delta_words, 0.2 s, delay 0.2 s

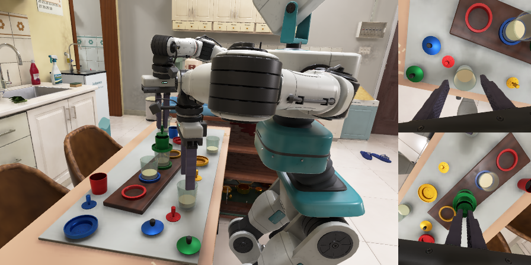R -118 257 824, -3 100 8, -93 0 -37, 10. L -18 339 608, 0 100 0, -20 0 98, 73. Base. Camera 439, 1 32 95, 100 -4 0

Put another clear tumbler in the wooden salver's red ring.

R right 1 down 28 away 1 close 3 L down 26 tipaway 0 B500500500
